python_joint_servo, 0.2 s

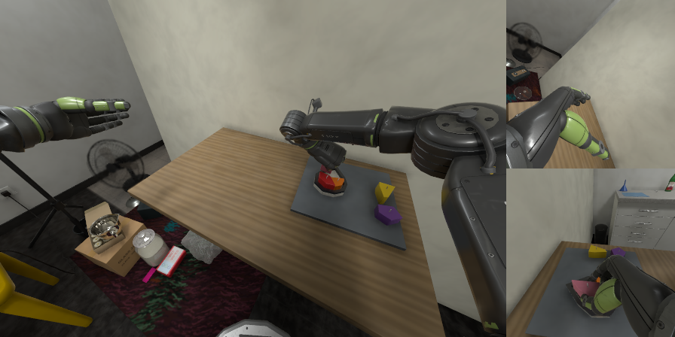R joints 109 15 -121 71 -99 108 3, 582 -247 102, 50 -31 -81, -55 -84 -2, 13, tips 15 26 124, 15 64 125, 7 45 63, -10 42 56, -22 41 51. L joints 27 64 17 126 65 -68 118, 466 315 327, 66 -74 -9, -71 -66 23, 96, tips 15 12 123, 21 -106 124, 4 -106 125, -13 -107 122, -28 -104 102. Torso joints 296. Base. Camera 95 -5 456, 77 5 -63, 6 -100 -1
right.servo_j([1.901, 0.254, -2.104, 1.245, -1.726, 1.885, 0.052])
right.gripper.move(0.013)
right.move_thumb(0.015, 0.026, 0.124)
right.move_index(0.015, 0.064, 0.125)
right.move_middle(0.007, 0.045, 0.063)
right.move_ring(-0.010, 0.042, 0.056)
right.move_little(-0.022, 0.041, 0.051)
left.servo_j([0.465, 1.112, 0.302, 2.202, 1.132, -1.192, 2.061])
left.gripper.move(0.096)
left.move_thumb(0.015, 0.012, 0.123)
left.move_index(0.021, -0.106, 0.124)
left.move_middle(0.004, -0.106, 0.125)
left.move_ring(-0.013, -0.107, 0.122)
left.move_little(-0.028, -0.104, 0.102)
torso.move(0.296)
base.move(0.000, 0.000, 0.000)

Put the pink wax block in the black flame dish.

right.servo_j([1.899, 0.242, -2.114, 1.228, -1.710, 1.889, 0.060])
right.gripper.move(0.000)
right.move_thumb(0.017, 0.041, 0.120)
right.move_index(0.017, 0.051, 0.122)
right.move_little(-0.021, 0.041, 0.052)
left.servo_j([0.466, 1.113, 0.302, 2.202, 1.133, -1.192, 2.061])
